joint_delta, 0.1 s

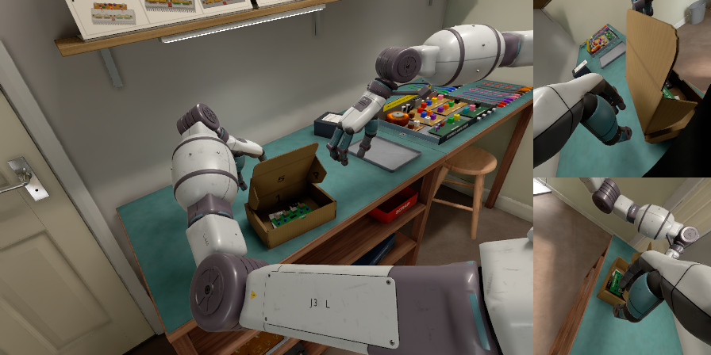R joints 115 52 -86 118 95 -52 -19, 631 -59 1000, 10 3 -99, 16 99 5, 42, tips 21 27 153, 30 89 155, 6 89 154. L joints 86 28 -38 72 83 -95 -60, 827 162 920, -2 2 -100, 2 100 1, 42, tips 22 -27 153, 30 -89 155, 6 -89 155. Torso joints 423. Base. Camera 159 499 1431, 72 -42 -56, -57 -82 -11

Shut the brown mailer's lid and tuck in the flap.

R506463526400626425442501t500500500i500501500m500500500 L499492496502501496515501t500500500i500500500m500500500 B500500500
